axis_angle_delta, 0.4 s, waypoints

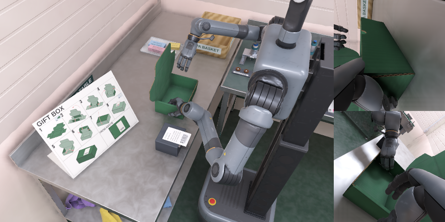R 473 -239 144, 17 -1 -99, 4 100 0, 50, tips 17 14 124, 27 80 125, 6 80 125, -16 80 121. L 468 14 25, 69 11 -72, -16 99 0, 9, tips 16 -34 123, 24 -57 124, 6 -63 124, -14 -60 121. Base. Camera 124 924 1099, 25 -63 -74, -93 -37 0

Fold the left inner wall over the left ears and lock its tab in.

right position: 0.2 0.1 -0.1; rotation: 0.33 0.94 -0.09 0.1; gripper: 5.0; thumb: 0.0 0.0 0.0; index: 0.0 0.0 0.0; middle: 0.0 0.0 0.0; ring: 0.0 0.0 0.0
left position: 0.1 -0.1 0.3; rotation: 0.41 -0.82 0.39 1.5; gripper: 0.0; thumb: 0.0 -0.3 0.0; index: 0.0 0.1 0.0; ring: 0.0 0.1 0.0
